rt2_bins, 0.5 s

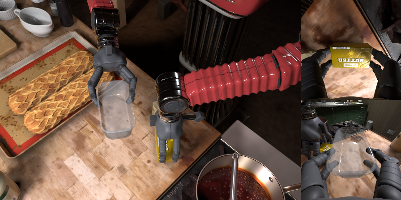R 640 93 140, 53 73 -44, 83 -56 7, 76, tips 18 -46 146, 18 46 146, -18 42 147, -18 -42 146. L 588 252 49, -1 0 -100, 65 76 0, 95, tips 18 56 148, 18 -55 147, -18 -55 147, -18 56 147. Camera 890 488 810, -40 -40 -82, -72 70 1

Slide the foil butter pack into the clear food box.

0 134 139 120 135 132 119 132 128 128 128 128 128 128 128 128 128 128 128 128 134 121 209 127 127 133 93 128 128 128 128 128 128 128 128 128 128 128 128
